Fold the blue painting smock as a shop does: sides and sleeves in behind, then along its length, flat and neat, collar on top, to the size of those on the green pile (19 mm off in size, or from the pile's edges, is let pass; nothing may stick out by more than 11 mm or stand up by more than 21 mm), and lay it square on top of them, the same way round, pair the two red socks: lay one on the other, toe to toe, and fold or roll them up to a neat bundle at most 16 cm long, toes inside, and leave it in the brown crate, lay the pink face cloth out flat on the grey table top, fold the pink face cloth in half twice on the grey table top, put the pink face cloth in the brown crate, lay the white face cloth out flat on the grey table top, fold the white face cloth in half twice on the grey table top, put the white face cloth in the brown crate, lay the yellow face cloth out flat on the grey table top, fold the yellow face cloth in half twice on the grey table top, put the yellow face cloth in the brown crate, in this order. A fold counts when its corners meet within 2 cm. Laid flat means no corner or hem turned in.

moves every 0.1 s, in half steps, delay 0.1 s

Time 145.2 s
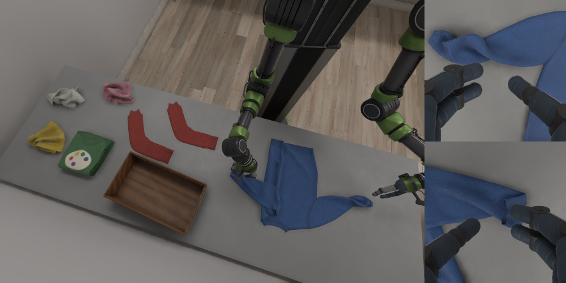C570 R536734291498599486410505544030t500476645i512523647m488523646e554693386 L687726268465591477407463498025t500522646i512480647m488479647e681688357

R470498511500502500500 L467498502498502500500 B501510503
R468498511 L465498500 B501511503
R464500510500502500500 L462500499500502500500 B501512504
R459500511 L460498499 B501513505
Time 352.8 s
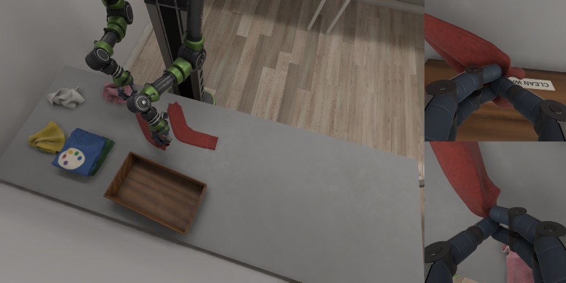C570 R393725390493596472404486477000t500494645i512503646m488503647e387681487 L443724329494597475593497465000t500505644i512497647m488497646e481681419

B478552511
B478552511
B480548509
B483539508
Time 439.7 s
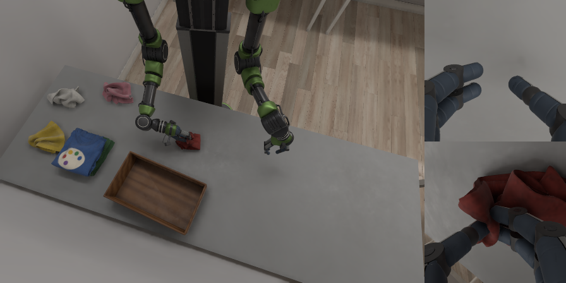C570 R467748342561579491422562512000t500489645i512503646m488504646e433683427 L573726317495598483599503488026t500522646i512479647m488479647e539683412

R500500502
hold
R500500500
R500500500
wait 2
R495500503
R489502502
R486504502
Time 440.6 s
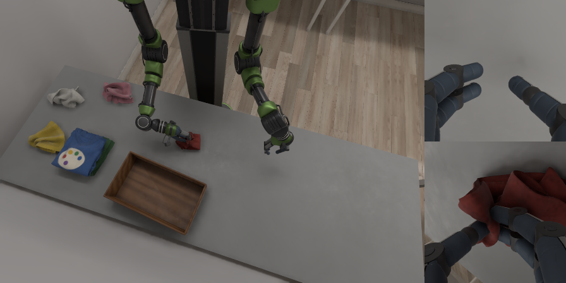C570 R467748341561579491422562512000t500489645i512503646m488504646e433683427 L573726317495598483599503488026t500522646i512479647m488479647e539683412

R486504502
R486504502
R486502502
hold
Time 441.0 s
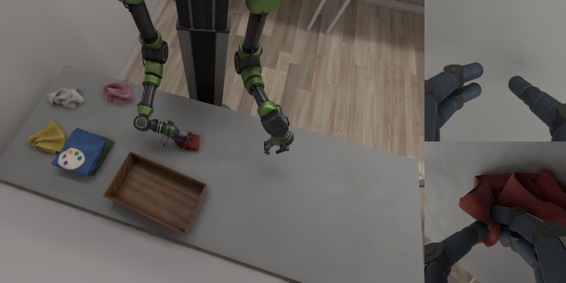C570 R464749341561579491422562512000t500489645i512503646m488504646e433683426 L573726317495598483599503488026t500522646i512479647m488479647e539683412

hold
R500500502
R500500502
hold
Rt500525486i500482489
Rt500518491i500488493m500488493
Rt500505497i500502498m500501498
Rt500495500i500511500m500510500
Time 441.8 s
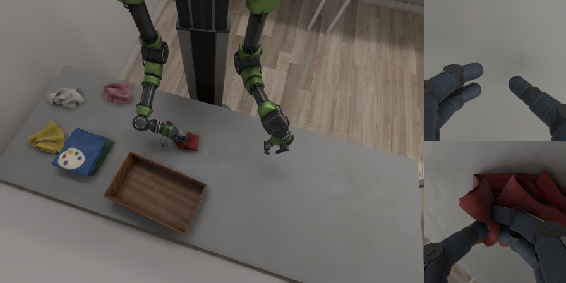C570 R463750341561579491422562512000t500489645i512504646m488505646e433683426 L573726317495598483599503488026t500522646i512479647m488479647e539683412

Rt500493501i500512501m500511501
Rt500492501i500511501m500511500
Rt500496501i500506501m500506500
Rt500499500i500502500m500502500
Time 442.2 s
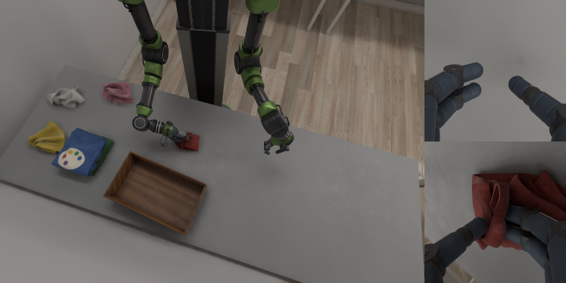C570 R463750341561579491422562512016t500482645i512516646m488516646e433683426 L573726317495598483599503488026t500522646i512479647m488479647e539683412

Rt500501500i500499500m500499500
hold
Rm500499500
hold
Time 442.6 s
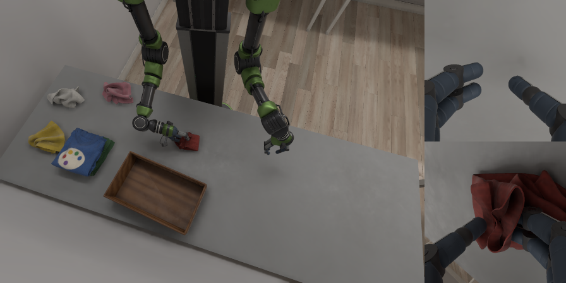C570 R463750341561579491422562512016t500483645i512516646m488516646e433683426 L573726317495598483599503488026t500522646i512479647m488479647e539683412

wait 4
R493500503500500502500
R489500504499500506500
R485500504501500508500
R485500504501500508500
R485500504501500508500
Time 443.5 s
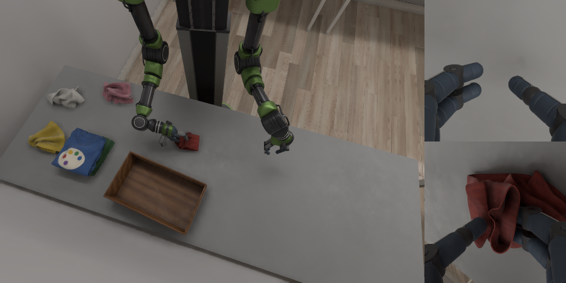C570 R461750341558581491420559512016t500483645i512516646m488516646e434683426 L573726317495598483599503488026t500522646i512479647m488479647e539683412

R485502504501500508500
R485500504503500509500
R483500503503500509500
R483500503502500513500
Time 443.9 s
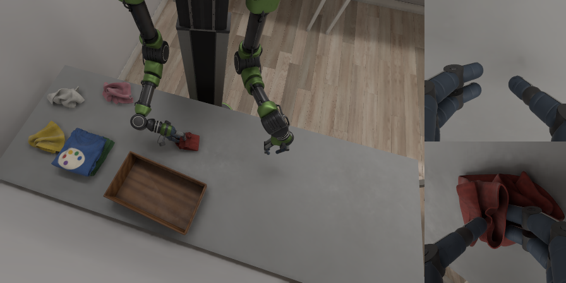C570 R458750342554584492417555512016t500483645i512516646m488516646e434683427 L573726317495598483599503488026t500522646i512479647m488479647e539683412

R483500505502500514500
R483500505501500516500
R481500505501500516500
R483502505501500516500
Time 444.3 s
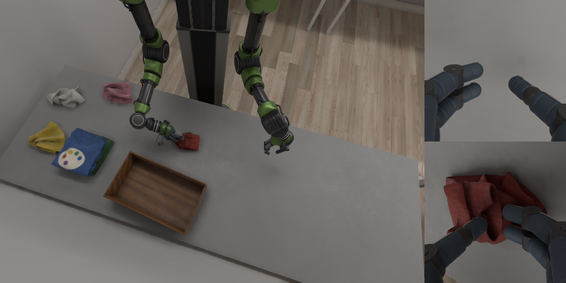C570 R455751342547588493413547513016t500483645i512516646m488516646e434683428 L573726317495598483599503488026t500522646i512479647m488479647e539683412

R483502505503500517500
R483502505503500517500
R481498503503500517500
R483490505503500519500
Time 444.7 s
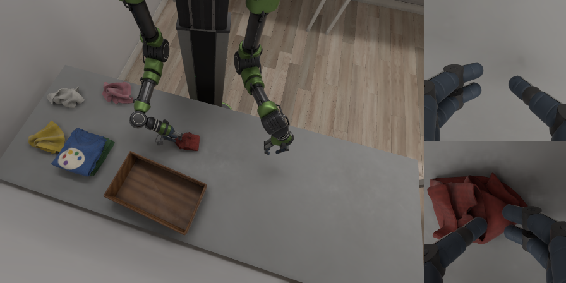C570 R451751343536593495408536514016t500483645i512516646m488516646e434682429 L573726317495598483599503488026t500522646i512479647m488479647e539683412

R485480506503500521500
R487474506503500521500
R489470504503500521500
R501464504503496521500
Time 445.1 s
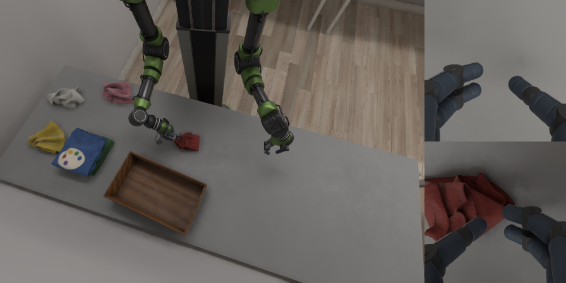C570 R448747343524597496404524514016t500483645i512516646m488516646e434682432 L573726317495598483599503488026t500522646i512479647m488479647e539683412

R517458505503494519500
R528456505501492516500
R532454503501490516500
R532454503501490516500
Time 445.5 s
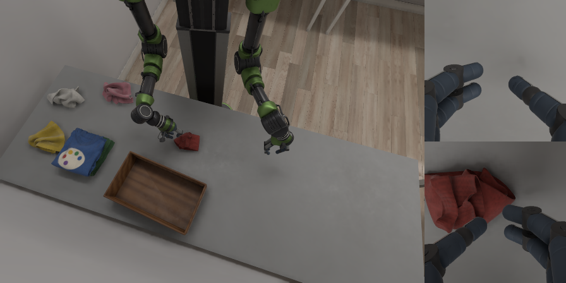C570 R451741344514599498402514511016t500483645i512516646m488516646e432682433 L573726317495598483599503488026t500522646i512479647m488479647e539683412

R532454503501490516500
R530454503501490516500
R528456503502492514500
R520470503502494511500
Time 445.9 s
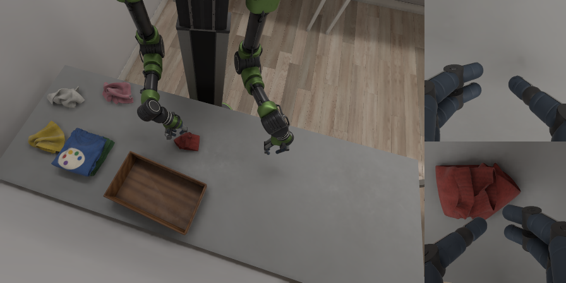C570 R457733344503600499400503505016t500483645i512516646m488516646e430682432 L573726317495598483599503488026t500522646i512479647m488479647e539683412

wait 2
R500498502
hold
R502500500
R517508497501504508500
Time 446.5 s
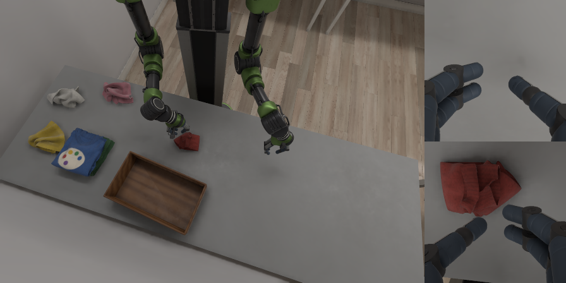C570 R458730344500600500400500503016t500483645i512516646m488516646e429682430 L573726317495598483599503488026t500522646i512479647m488479647e539683412

R534516494503510519500
R544522491504514525500
R548524490503514527500
R549524488501514527500
